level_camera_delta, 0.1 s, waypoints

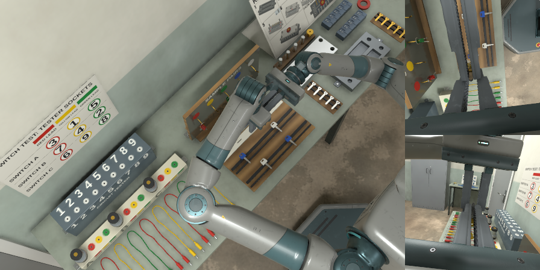R 47 1460 594, -70 0 -71, -71 0 70, 6. L 28 1493 576, 0 100 0, 71 0 -70, 16. Base. Camera 1813, -8 94 34, 100 8 0

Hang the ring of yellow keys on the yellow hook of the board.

R500500500500500500494 L500500499500500499500 B500500500
